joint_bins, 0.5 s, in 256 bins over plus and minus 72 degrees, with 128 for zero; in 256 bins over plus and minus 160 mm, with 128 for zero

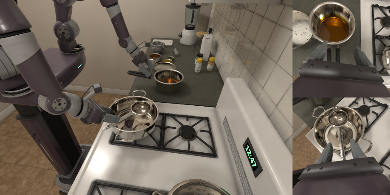R joints 27 7 56 106 92 44 16, 403 -189 158, 47 54 -70, 77 -64 2, 56. L joints 13 12 55 97 152 25 11, 497 241 132, 64 -6 -77, -10 -99 -1, 84. Torso joints 862. Camera 611 -603 590, -13 78 -62, 99 15 -1

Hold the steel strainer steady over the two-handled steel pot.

126 130 130 125 132 128 126 152 126 126 132 125 146 126 121 228 128
